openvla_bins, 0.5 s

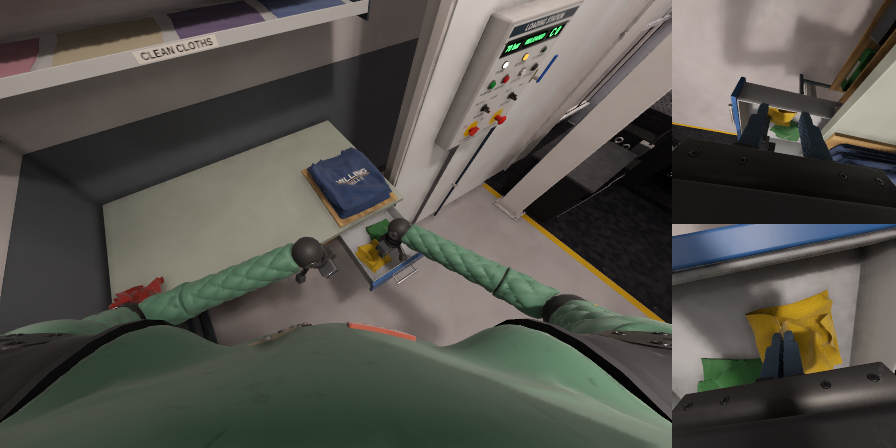R 210 139 1012, -14 57 81, -81 41 -42, 2. L -13 146 812, 32 32 89, -53 -72 45, 40. Base. Head 0 58. Camera 1664, 0 -52 -85

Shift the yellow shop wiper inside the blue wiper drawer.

131 119 117 113 110 140 0 128 128 128 128 128 128 92 128 128 128 128 128
